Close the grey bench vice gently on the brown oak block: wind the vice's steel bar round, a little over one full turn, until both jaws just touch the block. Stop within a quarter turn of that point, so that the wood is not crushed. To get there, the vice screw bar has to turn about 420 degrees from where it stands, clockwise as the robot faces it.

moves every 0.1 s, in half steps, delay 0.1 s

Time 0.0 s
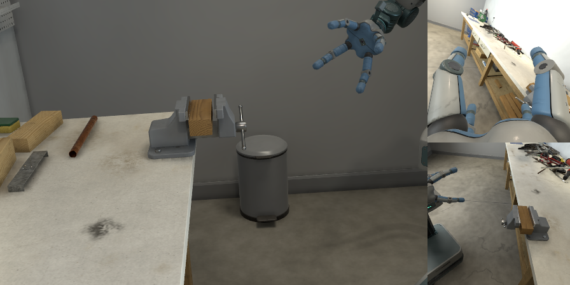C521 R580589611441523423430532563160t500407658i593500658m500593658r407500658e658532647

hold
R494506503502502500500
R486516505504508498500
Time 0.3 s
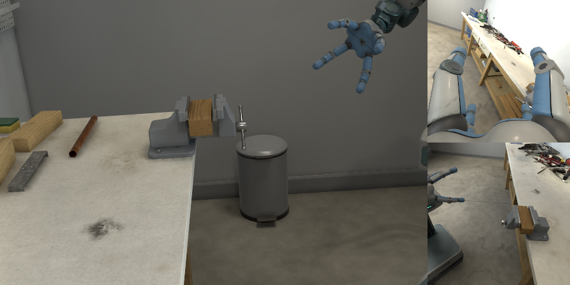C521 R580589611441523423430532564160t500407658i593500658m500593658r407500658e658532647

R469536511510516495500
R451556516515524493500
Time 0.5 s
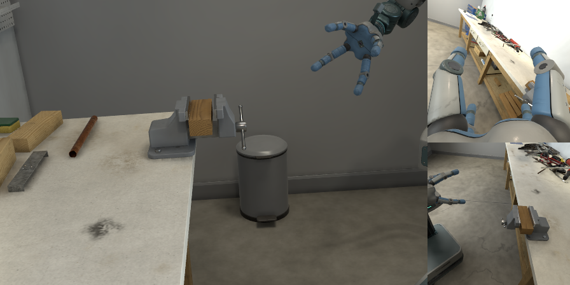C521 R578591612438525426433532567160t500407658i593500658m500593658r407500658e657532647

R440568521519530490500
R436572522519534490500
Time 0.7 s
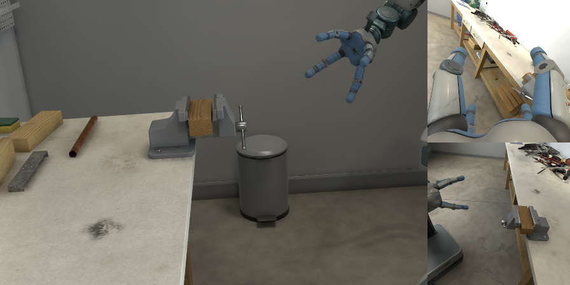C521 R572598614432531433440529575160t500407658i593500658m500593658r407500658e656532646

R436572524521536490500
R436574524521534490500
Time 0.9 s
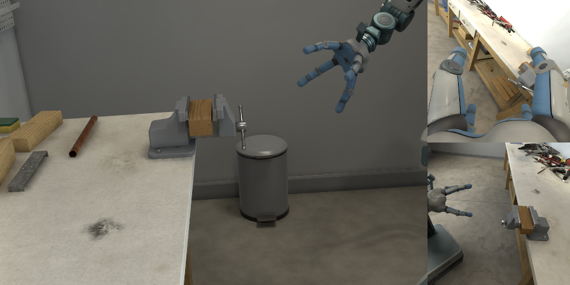C521 R565606616426538444451526583160t500407658i593500658m500593658r407500658e653531644

R438574524521534490500
R436576522521534488500
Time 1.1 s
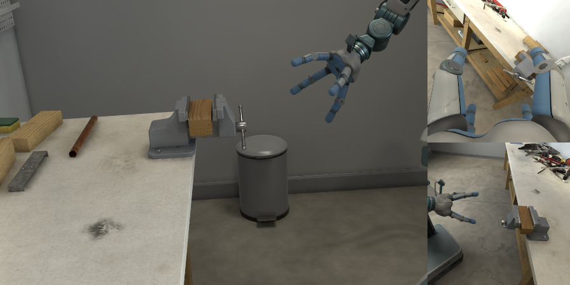C521 R558614619421544456462521590160t500407658i593500658m500593658r407500658e649531642

R436574522521536488500e445508463
R434574522521536490500
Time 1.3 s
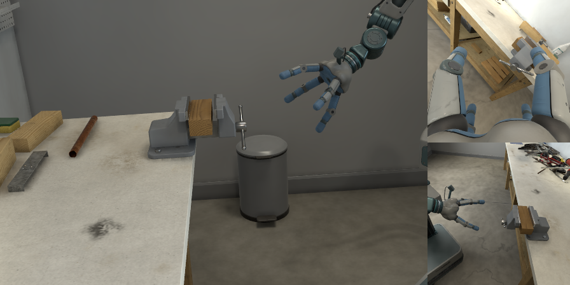C521 R551622622419550469474516595160t500407658i593500658m500593658r407500658e642531640

R440566521519532492500
R443560517517528492500
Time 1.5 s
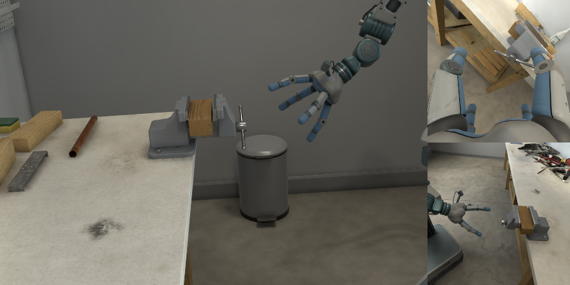C521 R544630624418554483486509599160t500407658i593500658m500593658r407500658e636533636

R457546514516524495500
R473528508512516497500
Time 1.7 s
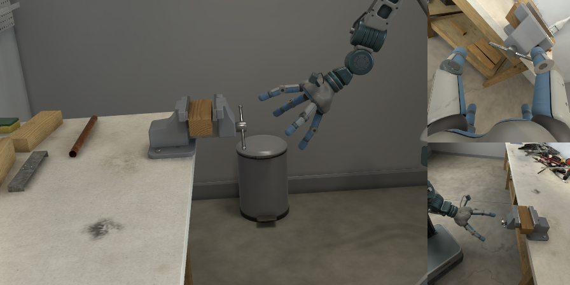C521 R538636626418557494495504600160t500407658i593500658m500593658r407500658e627535632

R486514505506510497500
hold
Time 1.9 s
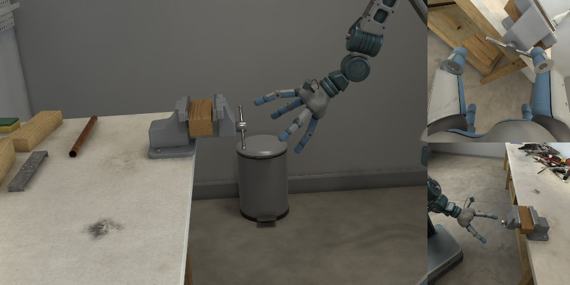C521 R536639627419558499500501600160t500407658i593500658m500593658r407500658e621536628

R498502500
hold
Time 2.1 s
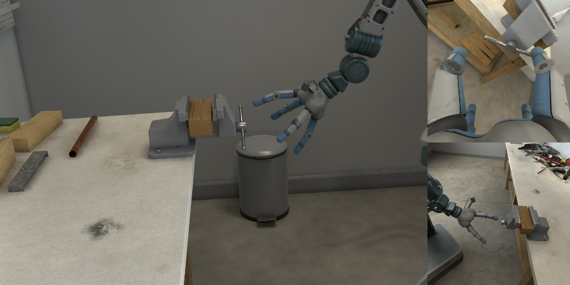C521 R536639627419558501501500600160t500407658i593500658m500593658r407500658e620536627

hold
hold
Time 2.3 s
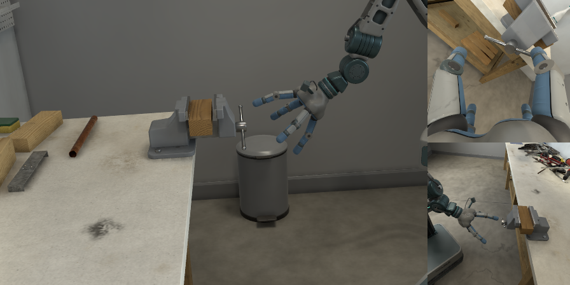C521 R536639628419558501501500600160t500407658i593500658m500593658r407500658e620536627

R490498499
R476498498
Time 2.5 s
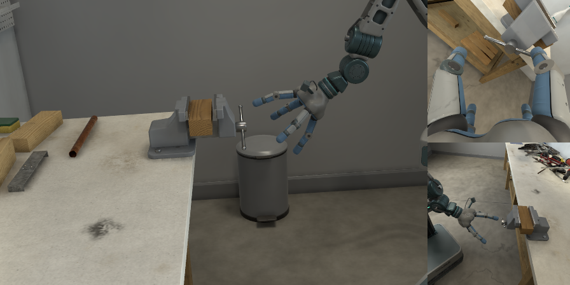C521 R535639628419558501501500600160t500407658i593500658m500593658r407500658e620536627

R462502499
R458506500
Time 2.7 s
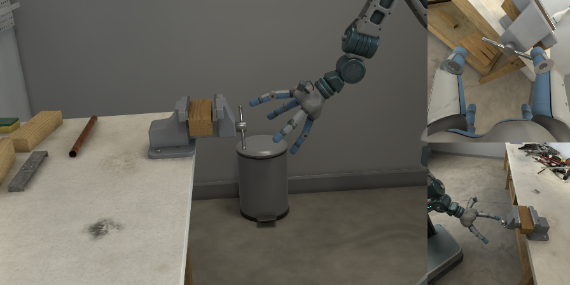C521 R532639627419558501501500600160t500407658i593500658m500593658r407500658e618536627

R458508506
R463510509
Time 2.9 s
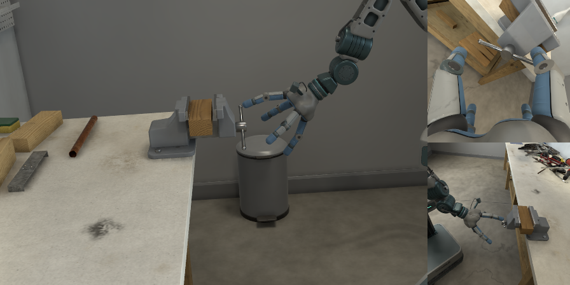C521 R527640627419559501501500600160t500407658i593500658m500593658r407500658e615538627

R475514516500502500500
R485518517500502498500
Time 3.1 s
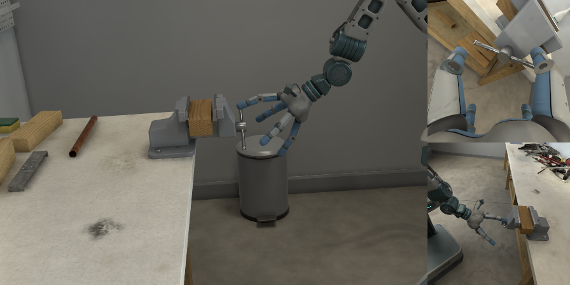C521 R524641629419559501501500600160t500407658i593500658m500593658r407500658e612540627

R494522519
R500526518500502498500
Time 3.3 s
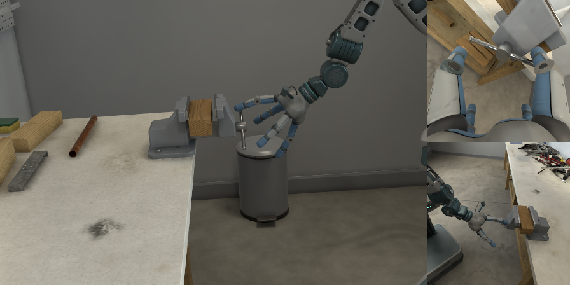C521 R522643631420559501502500600160t500407658i593500658m500593658r407500658e610541628

R502534520500502498500
R504546518500502496500
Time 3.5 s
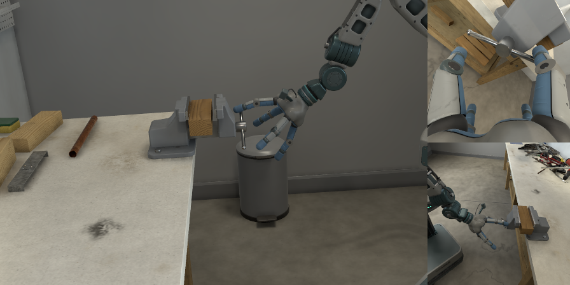C521 R522646632420559502502500600160t500407658i597500656m500593658r407500658e609543629

R505554510499502494500i494500503
R504558500499502492500i492500504
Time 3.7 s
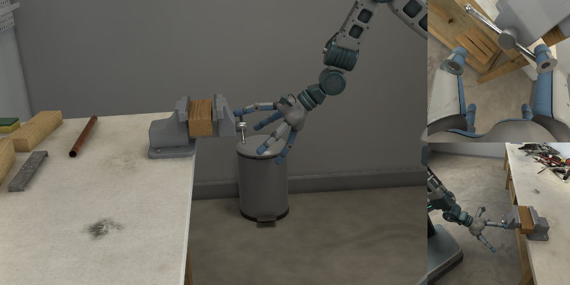C521 R522651634420560502503500600160t500407658i600500654m500593658r407500658e606546631

R505556486499500492500i489500505
R504552474499498492500i487500506e473530484
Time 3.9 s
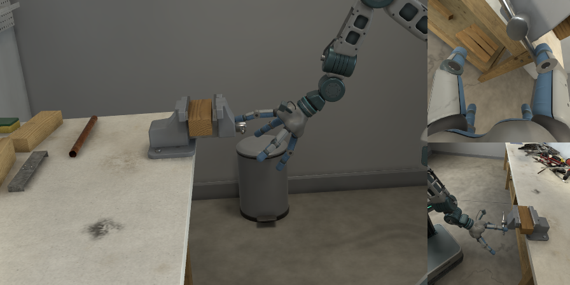C521 R523656634421562503503500600160t500407658i602500654m500593658r407500658e603549631

R503546462499496494500i485500506e474524476
R504538453501496494500i484500506e475520466
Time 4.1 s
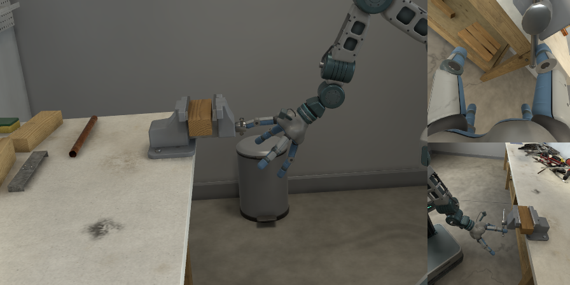C521 R523661631422563502503500600160t500407658i600500655m500593658r407500658e600552629

R503528447501494494500i485500506
R505516441502492496500i485500505
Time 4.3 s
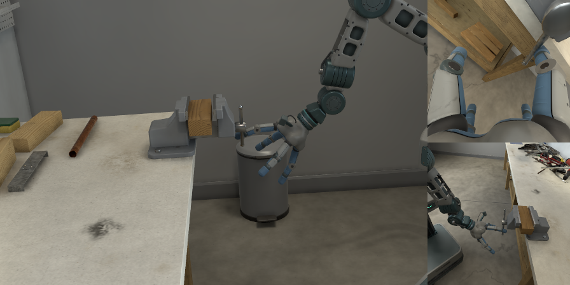C521 R523664627423564501502501600160t500407658i596500656m500593658r407500658e597554627

R503506440502492498500i488500504
R499494440502492500500
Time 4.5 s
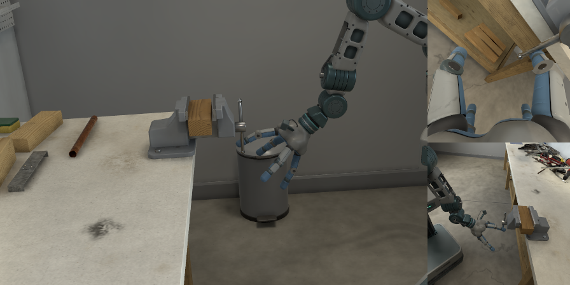C521 R523666622424565499500501600160t500407658i589500659m500593658r407500658e596555623

R497480444502492502500i497500501
R496470450i502500500
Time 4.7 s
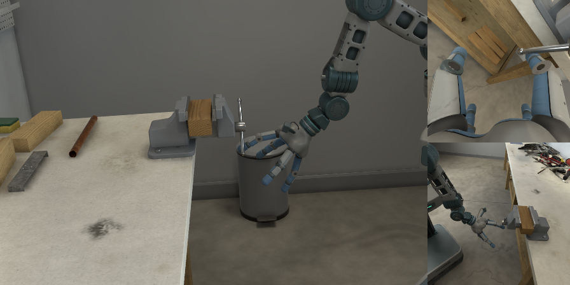C521 R523665616424564498498501600160t500407658i582500661m500593658r407500658e595554619

R496460456502494504500i506500499
R495452464503494506500i509500498
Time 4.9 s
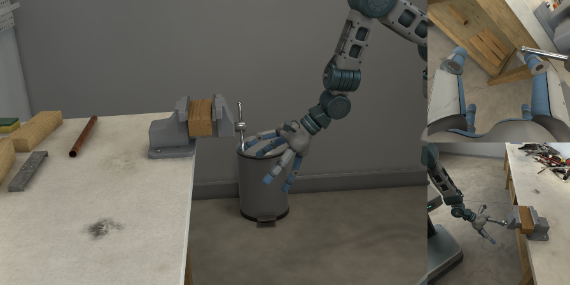C521 R523662612423564497497501600160t500407658i580500662m500593658r407500658e596552616

R496446474503496506500i513500496
R495440486501498506500i515500495
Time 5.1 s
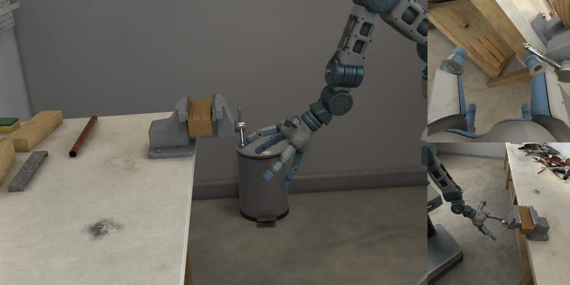C521 R523657609422563496496500600160t500407658i581500662m500593658r407500658e598549614

R492438499501498508500i516500493
R491438513501500508500i519500492
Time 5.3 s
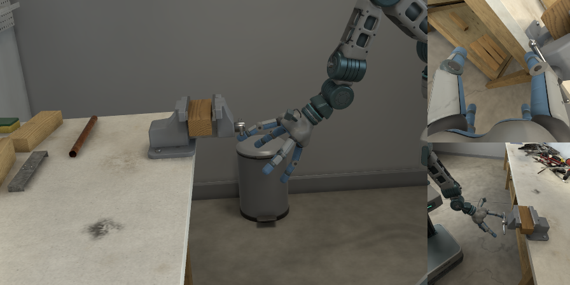C521 R523651608421562496495501600160t500407658i582500662m500593658r407500658e601546613

R492444527501502506500i520500491
R494450541501504506500i521500491
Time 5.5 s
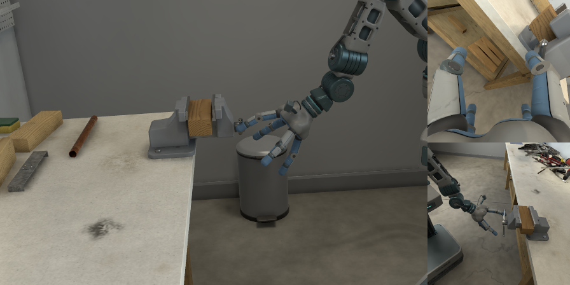C521 R522646609420560496495500600160t500407658i585500661m500593658r407500658e604542615

R495462553i519500491
R497476560500506502500i515500493
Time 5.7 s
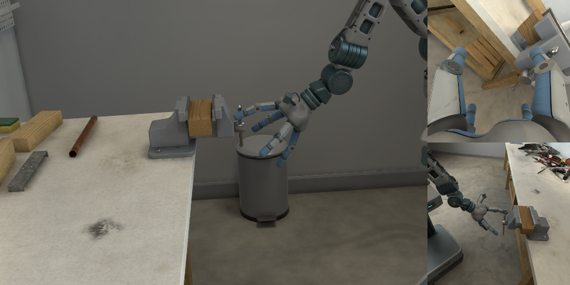C521 R521641613419559497496500600160t500407658i595500657m500593658r407500658e608540617

R498490564498508502500
R500504564498508500500i505500498
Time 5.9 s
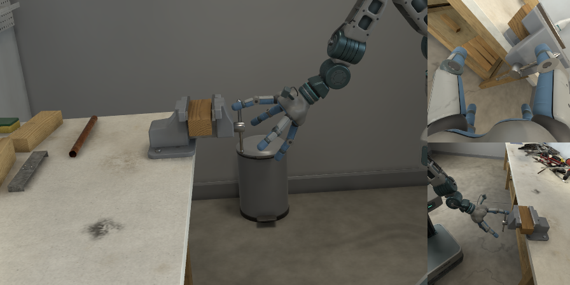C521 R521639619419559499498499600160t500407658i601500654m500593658r407500658e610539621

R499518560498506500500i501500499
R501530554498506498500i498500501
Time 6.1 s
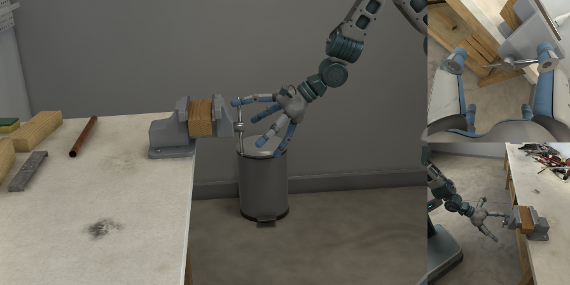C521 R521640626419559501500499600160t500407658i605500652m500593658r407500658e610540625

R502542544498506496500i494500503
R503550534498504496500i491500505
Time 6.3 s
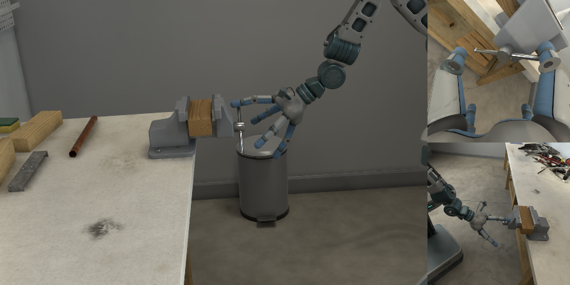C521 R521644630419559502501499600160t500407658i606500651m500593658r407500658e609542628

R504554520497504494500i489500506
R505554508i486500507
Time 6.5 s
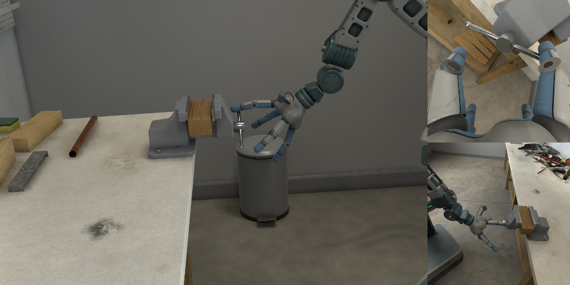C521 R521649634420560502503499600160t500407658i606500651m500593658r407500658e606545630

R504548496499500494500i484500508
R505540490i483500508
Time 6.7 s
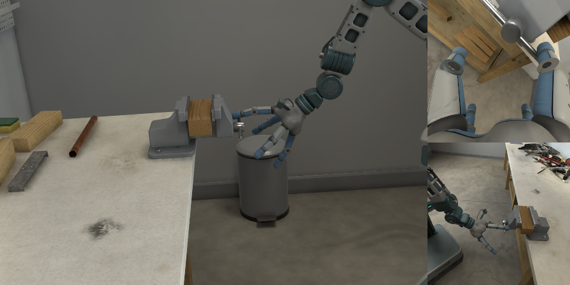C521 R521654634421561503504500600160t500407658i604500653m500593658r407500658e603548631

R505532488499498494500i482500507
R505526486i483500506
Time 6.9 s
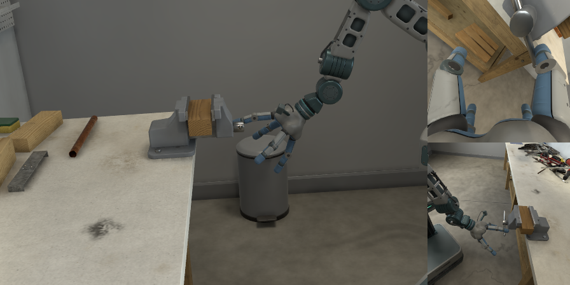C521 R521657634421562503503500600160t500407658i599500655m500593658r407500658e601550631

R505520488i485500505
R503514490i487500504
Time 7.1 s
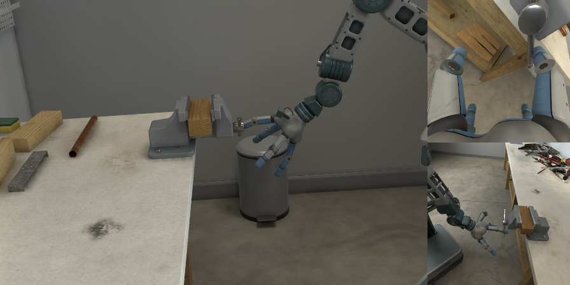C521 R521660632422563502503500600160t500407658i593500657m500593658r407500658e599552630

hold
Ri493500503
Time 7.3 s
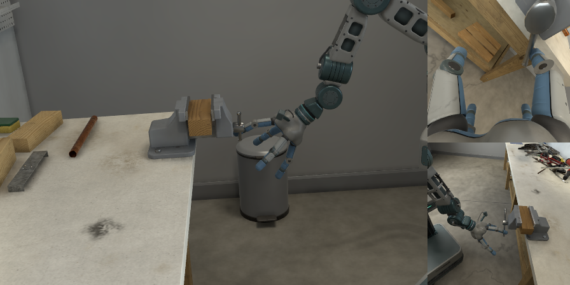C521 R521661631422563502503500600160t500407658i589500659m500593658r407500658e598552629

Ri496500502
R502500500i498500501
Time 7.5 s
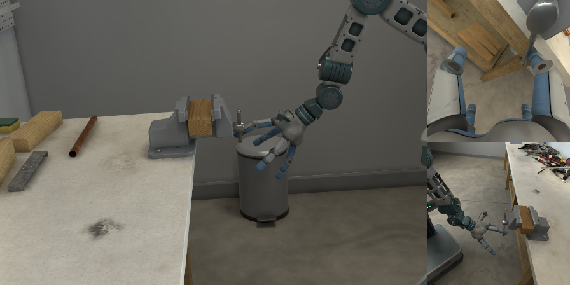C521 R521661631422563502503500600160t500407658i587500660m500593658r407500658e598553629

Ri499500500
R506494501i501500500
R512488505502500498500i502500499
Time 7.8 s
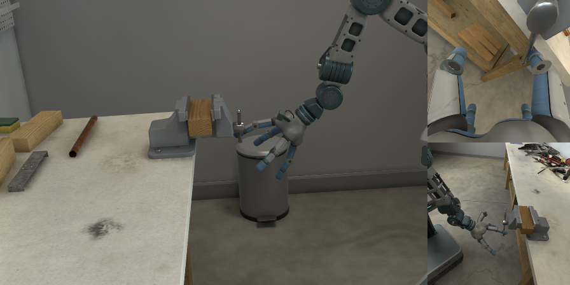C521 R522661631422563502503500600160t500407658i587500660m500593658r407500658e598552629

R521482506i503500499
R531478505i505500498
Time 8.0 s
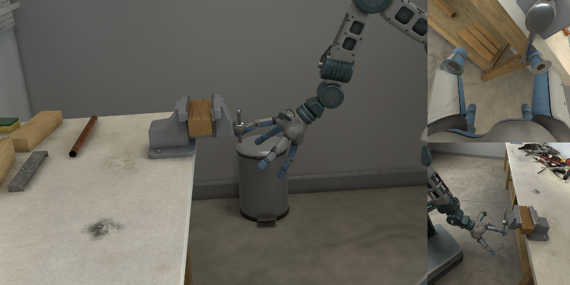C521 R523660632423564502503500600160t500407658i588500660m500593658r407500658e599551629

R545476504500500502500i505500498e541478504
R556474503
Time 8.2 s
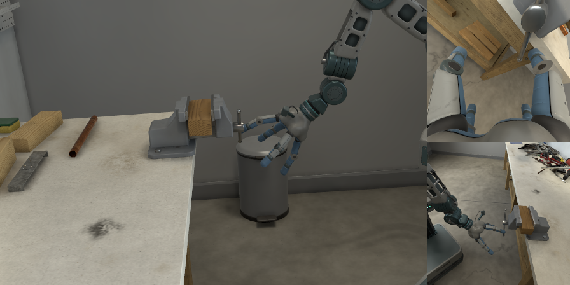C521 R526658632423564503503499600160t500407658i590500659m500593658r407500658e602549630

R564474502
R568474500
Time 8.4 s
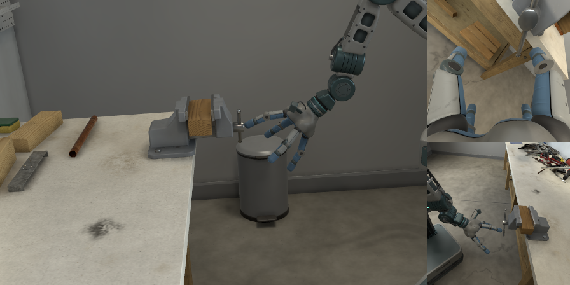C521 R532655633422563503503499600160t500407658i592500658m500593658r407500658e607546630

R572474500
R572474502e571472504
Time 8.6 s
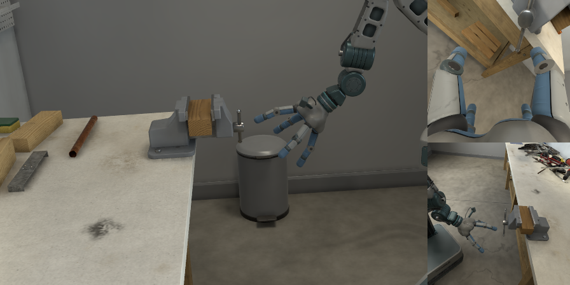C521 R539652633422563503503499600160t500407658i593500658m500593658r407500658e613542630

R564476500
R554480499
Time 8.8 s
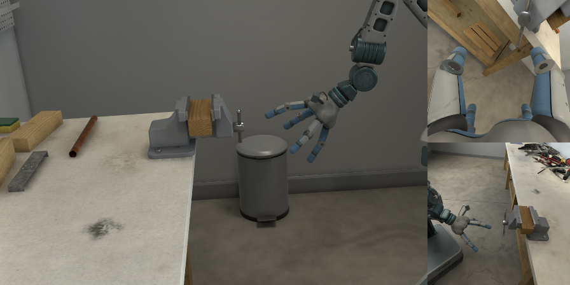C521 R547649633422563503503499600160t500407658i593500658m500593658r407500658e620539630

R538486499
R524492500
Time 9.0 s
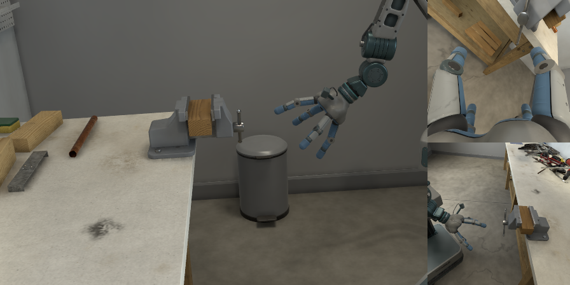C521 R553647633422563503503499600160t500407658i593500658m500593658r407500658e625537630

R510496501
hold
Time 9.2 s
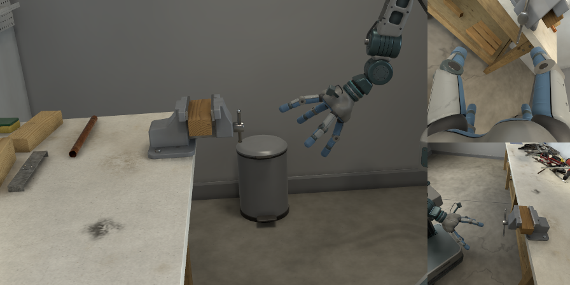C521 R556646633422563503503499600160t500407658i593500658m500593658r407500658e628536631

hold
R500500500
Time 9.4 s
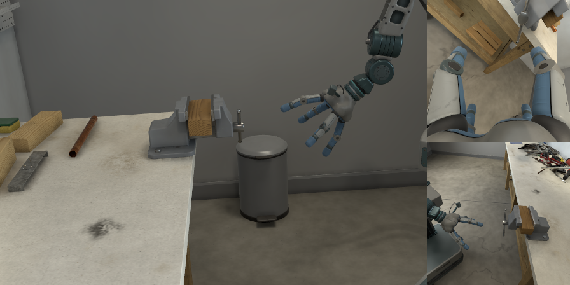C521 R556646633422563503503499600160t500407658i593500658m500593658r407500658e628536631

hold
hold
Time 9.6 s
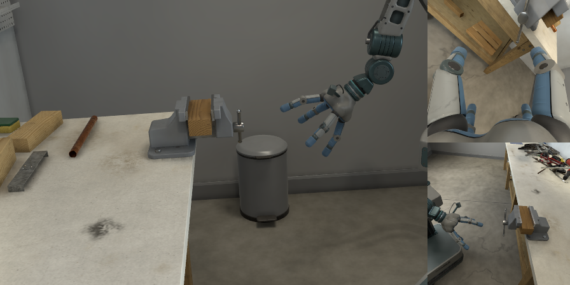C521 R556646633422563503503499600160t500407658i593500658m500593658r407500658e628536631

hold
hold
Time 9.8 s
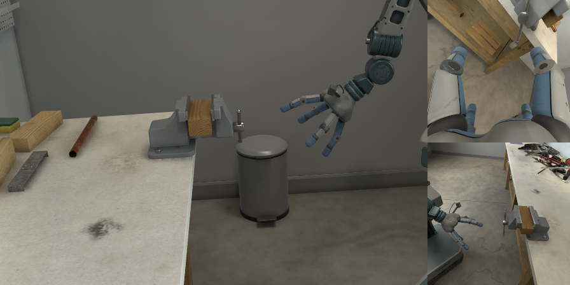C521 R556646633422563503503499600160t500407658i593500658m500593658r407500658e628536631

hold
hold
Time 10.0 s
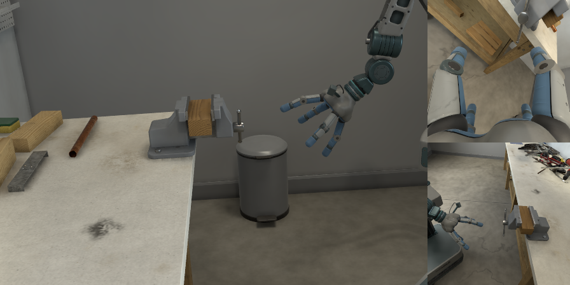C521 R556646633422563503503499600160t500407658i593500658m500593658r407500658e628536631

done
